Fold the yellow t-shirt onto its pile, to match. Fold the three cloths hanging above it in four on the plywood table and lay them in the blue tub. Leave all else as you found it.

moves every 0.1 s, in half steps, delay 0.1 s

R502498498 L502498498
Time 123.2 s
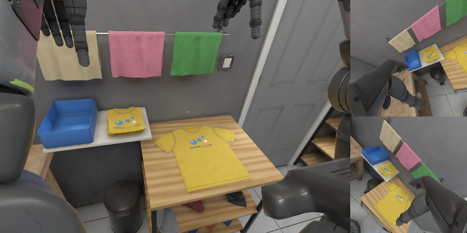C536 R535518360500600500450500587096t515488623i521606624m504606625r487607622l472604602e588532318 L460526331500600500549500413096t515512623i521394624m504394625r487393622l472396602e474536258

B502496496
B508487487
B515474475
B522462464
B526453456
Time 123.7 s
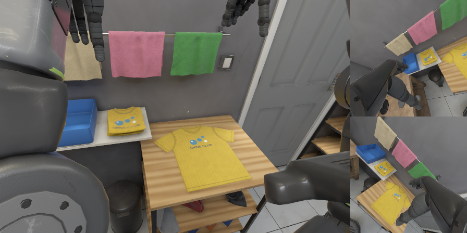C536 R544517366501600501455500589096t515488623i521606624m504606625r487607622l472604602e594532322 L467526341501600501545500411096t515512623i521394624m504394625r487393622l472396602e478536267

B528448452
B529447451
B527452455
B522460462
B516470471
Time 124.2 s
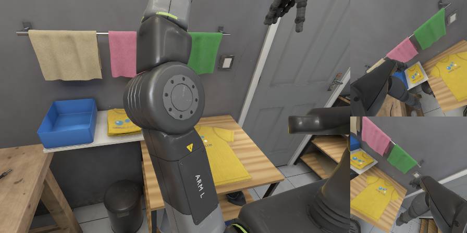C536 R583518396500600499471500596096t515488623i521606624m504606625r487607622l472604602e621532340 L503526384500600499529499404096t515512623i521394624m504394625r487393622l472396602e498536306

B510483483
hold
hold
hold
hold
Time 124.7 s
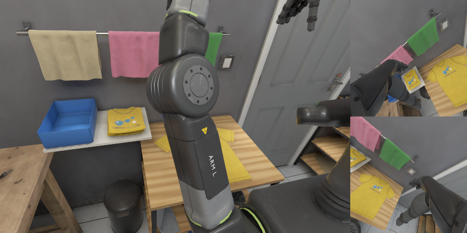C536 R590517398500600500475500597096t515488623i521606624m504606625r487607622l472604602e631531344 L510526390501600500525500403096t515512623i521394624m504394625r487393622l472396602e505536317

hold
hold
hold
hold
hold
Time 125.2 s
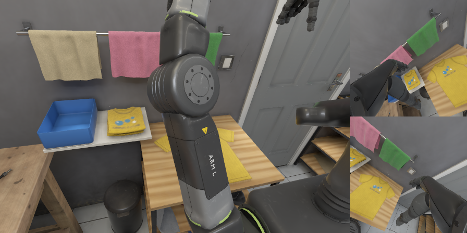C536 R592518400500600500475500597096t515488623i521606624m504606625r487607622l472604602e631532345 L511526391500600500525500403096t515512623i521394624m504394625r487393622l472396602e506536317

hold
R502516498t500502501i500498501m500498500r500498500l500499501 L505514497t500498501i500502501m500502500r500502500l500501501
R504538501t500507501i500493501m500492500r500492500l500495503 L507532497t500493501i500507501m500508500r500508500l500505503
R508562499t500511501i500489501m500488500r500488500l500492504 L509552494t500489501i500511501m500512500r500512500l500508504
R506580499t500512500i500487500m500488500r500488500l501492504 L512566490t500488500i500513500m500512500r500512500l500508504
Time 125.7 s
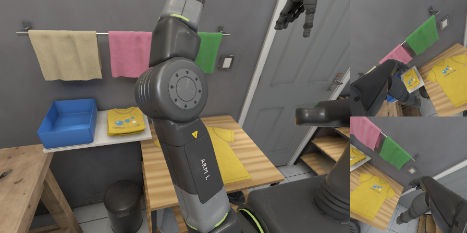C536 R592525400500600500475500597088t515495624i521598626m504599625r488599622l472600605e644531345 L512532390500600500525500403088t515505624i521402626m504401625r488401622l472400605e498537313

R505590497t500512500i500489500m500488500r500488500l501492504e591524525 L512576490t500488500i500511500m500512500r500512500l501508504
R502594498t500512500i500489500m500488500r500488500l500492503e579538545 L512580490t500488500i500511500m500512500r500512500l501507503
R502592498t500512500i500489500m500488500r500488500l500491502e566542549 L512582490t500488500i500511500m500512500r500512500l501510502e441534489
R504592501t500508500i500497500m500499500r500495500l500493501e555542543 L512580490t500492500i500503500m500501500r500505500l500507501e441542501
R504592499t500501500i500499500m500499500l500498500e548542539 L510580490t500499500i500501500m500501500l500502500
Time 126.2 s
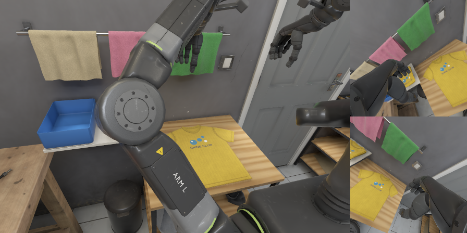C536 R592547399500600500475500597055t515512624i521582625m504582625r488582622l472587609e661538352 L515551388500600500525500403055t515488624i521418625m504418625r488418622l473414610e485543308

R504592499t500501500i500499500m500499500r500499500l500496500 L512582490t500499500i500501500m500501500r500502500l499502500
R505592497t500511499i500492499m500494499r500498500 L512582488t500489499i500508499m500506499r500502500l500503500
R505592497t500501500i500499500m500499500l500499500e533542530 L513584486t500499500i500501500m500501500l500501500e462540505
R503592496t500504500i500498500m500498500l500499500e529544532 L512584488t500497500i500502500m500502500l500501500e464542510
R502592498t500496500i500502500 L512584490t500504500i500498500l500501500e471534505
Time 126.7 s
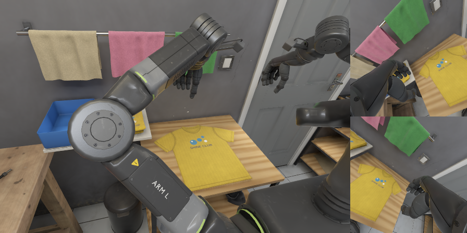C536 R593572399500600500475500597047t515517624i521579625m504580625r488580622l472583609e672549360 L517573385500600500525500403047t515483624i521421625m504420625r488420622l473417609e474553308

R504592499m500499500l500499500 L512584488m500501500e476526498
R505592497t500497500 L513586486e478526498
R503592494 L513586486e482526501
R503590494 L513586486e485524503
R505592495 L513588486e485524505
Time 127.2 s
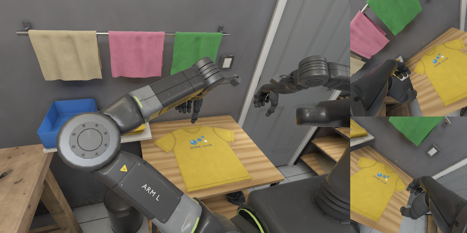C536 R594599399500600500475500597050t515514624i521579625m504579625r488580622l472582609e679559366 L521599382500600500525500403050t515485624i521421625m504421625r488420622l473418609e466562308

R506592491 L515590484e488524510
R506590487 L515588482e490524512
R507590485 L516590480e491522515
R505588483 L516588480
R505588483 L516588480
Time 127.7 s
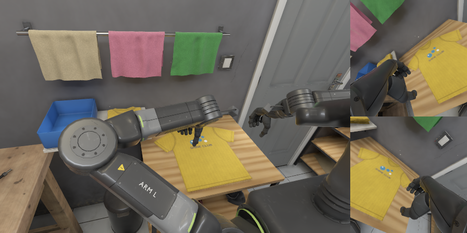C536 R595620396500600500475500597050t515514624i521579625m504579625r488580622l472582609e681565370 L524620379500600500525500403050t515485624i521421625m504421625r488420622l473418609e464567311

R507590483 L516590480
R507586485 L515588482e502524533
R507588485 L513590484e505526538
R505590485 L510592488e505532541
R504590489 L508590491
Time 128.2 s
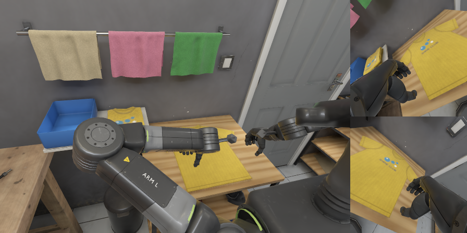C536 R597647392500600500475500597050t515514624i521579625m504579625r488580622l472582609e679576378 L528647374500600500525500403050t515485624i521421625m504421625r488420622l473418609e464575321

R501592492e476544532 L503592492
R501592496e472550531 L503592494
R500588498e474554530 L500590498
R502574498 L500572498
R502554498 L500554498
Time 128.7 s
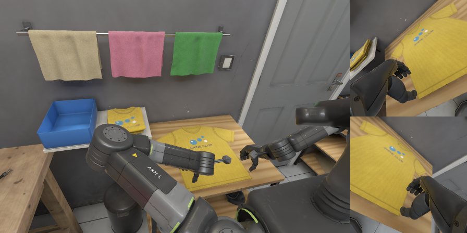C536 R597668391500600500475500597050t515514624i521579625m504579625r488580622l472582609e674586385 L529668374500600500525500403050t515485624i521421625m504421625r488420622l473418609e465586330

R500530498 L500530498
hold
hold
hold
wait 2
R502496498 L500496498
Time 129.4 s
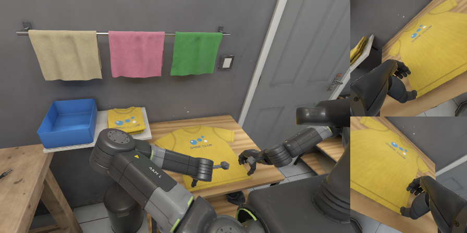C536 R597674391500600500475500597050t515514624i521579625m504579625r488580622l472582609e672592387 L529674374500600500525500403050t515485624i521421625m504421625r488420622l473418609e465592333

hold
R500496498
hold
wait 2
R500502498 L500502498
R500506500 L500506500
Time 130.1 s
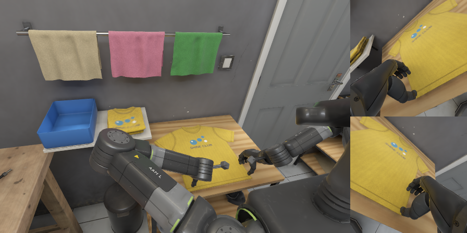C536 R597674391500600500475500597050t515514624i521579625m504579625r488580622l472582609e673592387 L529674373500600500525500403050t515485624i521421625m504421625r488420622l473418609e465592333

R500510500 L500508500
R498510500 L500510500
R498510500 L500510500e494520499
R500510500 L500510500e494522499
R500510500e493502503 L498510500e492522497
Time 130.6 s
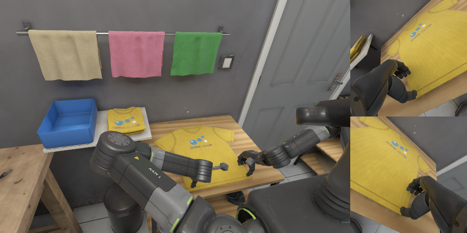C536 R597677392500600500475500597050t515514624i521579625m504579625r488580622l472582609e672594388 L529677374500600500525500403050t515485624i521421625m504421625r488420622l473418609e465596333

R500510498e493506503 L498510500
R500508498e498514502 L500508498
R502510498e502520500 L500510498
R502510498e506526499 L500510498
R500510498e504522501 L500510498
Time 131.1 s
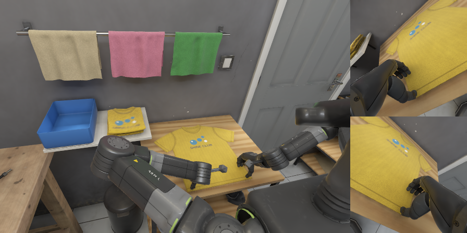C536 R597680392500600500475500597050t515514624i521579625m504579625r488580622l472582609e671597388 L528680374500600500525500403050t515485624i521421625m504421625r488420622l473418609e464598333

R500510498e504518501 L500508498
R500498498 L500498498
Lt500500501
Li500500501
hold
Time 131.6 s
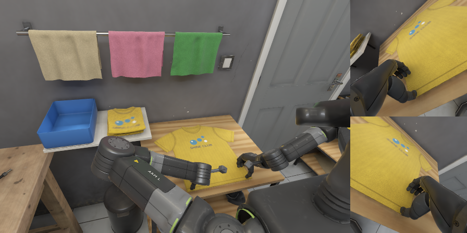C536 R597681392500600500475500597050t515514624i521579625m504579625r488580622l472582609e672600388 L528680374500600500525500403050t515485625i521421625m504421625r488420622l473418609e465599333

hold
Lt500501500
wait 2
R500502498t500500501 L500502498i500500499
Ri500500501
R500502498 L500504498
R500504498
Li501500500
Rm500500501
Rt500499500 Lt500501499
hold
Rt500499499i501500499 Lt501501500i500499501
Lm500499501
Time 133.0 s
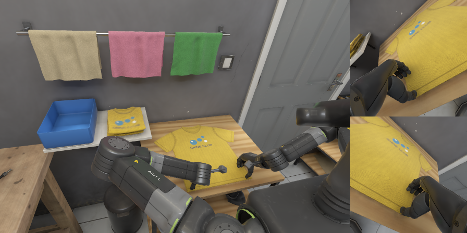C536 R597681392500600500475500597050t515514624i521579625m504579626r488580622l472582609e672600388 L528681374500600500525500403050t515486624i521421625m504421625r488420622l473418609e465599333

hold
Rt501500500 Li500499500
hold
Rm500500499
hold
Ri499500501 Li499499500
R500504498500500500500t500504500i499496500m500496500r500495500l500496500 Lt500496500i500504500m500504500r500504500l500503500
R500504498502500500500t500505500 L500504498502500500500t500495500i500505500m500505500r500505500l500504500
R502504498504500501500i500495500r500495500l500496500 Li500505500m500505500r500505500
Ri500496500m500496500r500495500l500495500 L501504496t500495500i500505500m500505500r500505500l500504500
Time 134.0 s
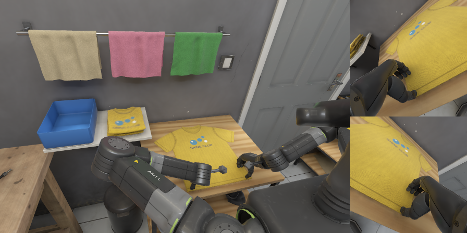C536 R596681392500600501475499597047t515515624i521577625m504577625r488576622l472579609e672600388 L528681374500600501525501403046t515485624i521423625m504424625r488423622l473421609e465599333

Rt500505500i500496500m500496500r500495500 Li500505500m500505500r500505500l500504500
Ri500495500m500496500r500495500l500495500 Lt500496500i500505500m500505500r500505500l500504500
Rt500499500m500496500r500495500l500495500 Lt500495500i500506500m500505500r500505500l500504500
Rt500499500i500496500m500496500r500495500l500495500 Li500506500m500505500r500505500l500504500
Ri500495500m500496500r500495500l500495500 Lt501495500i500506500m500505500r500505500l500504500
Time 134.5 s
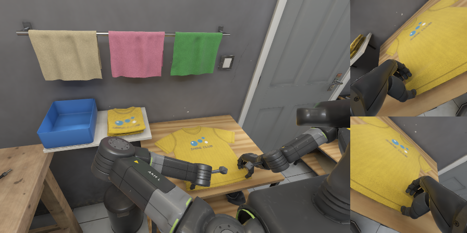C536 R597681391499600501475498597039t515517624i521571625m504571625r488569622l472572609e672600388 L529680374500600501525501403036t514482624i521430626m504431625r488430622l472427609e465600333

R500504500i500495500m500496500r500495500l500495500 Lt501494500i500506500m500505500r500505500l500505500
Ri500495500m500496500r500495500l500495500 Li500506500m500505500r500505500l500505500
Ri500495500m500496500r500495500l500494500 L498502500t501494500i500507500m500505500r500505500l500505500
Ri500495500m500496500r500495500l500494500 Lt500494500i500507500m500505500r500505500l500506500
Ri500495500m500496500r500495500l500494500 L500504500t500494500i500507500m500505500r500505500l500506500
